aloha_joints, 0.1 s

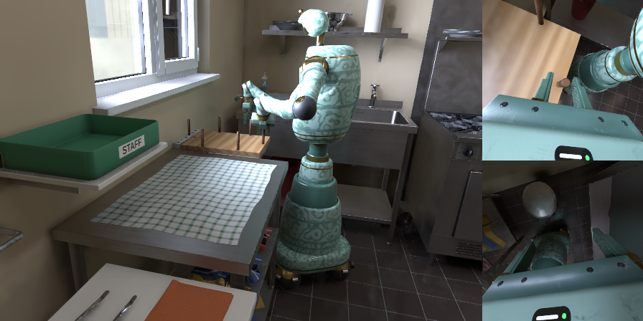R joints 29 -14 14 95 94 155 98, 466 -242 900, 0 0 -100, 0 -100 0, 110. L joints -5 69 -18 137 96 -69 -19, 276 207 955, 7 -57 -81, -99 -15 1, 36. Torso joints 395. Base. Camera -38 1885 1413, 23 -91 -34, -97 -26 3
[-0.086, 1.212, -0.317, 2.398, 1.680, -1.197, -0.337, 0.33, 0.511, -0.242, 0.249, 1.657, 1.640, 2.699, 1.704, 1.00, 0.395, 0.000, 0.000, 0.000]

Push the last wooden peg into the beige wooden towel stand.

[-0.182, 1.325, -0.188, 2.425, 1.769, -1.130, -0.385, 0.33, 0.511, -0.242, 0.249, 1.656, 1.640, 2.699, 1.704, 1.00, 0.395, 0.000, 0.000, 0.000]
